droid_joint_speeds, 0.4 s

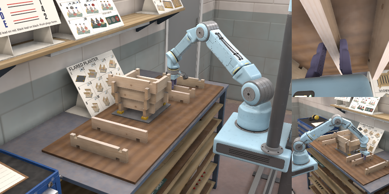R joints 26 52 -1 81 -13 55 -42, 604 -268 62, 0 0 -100, -1 100 0, 27. Torso joints 579. Base. Camera -176 1486 795, 45 -81 -39, -88 -48 0

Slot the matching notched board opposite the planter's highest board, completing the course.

[0.01, 0.06, 0.00, 0.00, 0.02, -0.07, 0.01, 0.62, 0.000, 0.000, 0.000, 0.000]
